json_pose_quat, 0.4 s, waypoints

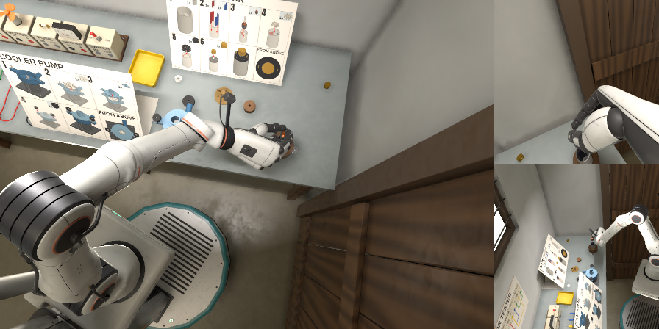R 663 -200 202, 74 -20 -64, -23 -97 3, 0, tips 21 54 176, 23 77 178, 9 63 95, -14 59 84, -31 58 77. Camera 349 -258 1114, 18 11 -98, 53 -85 1
{"arm": {"position": [0.663, -0.200, 0.202], "rotation": [0.063, 0.901, -0.101, 0.417], "gripper": 0.000, "thumb": [0.021, 0.054, 0.176], "index": [0.023, 0.077, 0.178], "middle": [0.009, 0.063, 0.095], "ring": [-0.014, 0.059, 0.084], "little": [-0.031, 0.058, 0.077]}}

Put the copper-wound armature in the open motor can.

{"arm": {"position": [0.663, -0.200, 0.191], "thumb": [0.022, 0.059, 0.175], "index": [0.023, 0.072, 0.176], "middle": [0.009, 0.063, 0.094], "ring": [-0.014, 0.060, 0.084], "little": [-0.030, 0.058, 0.077]}}
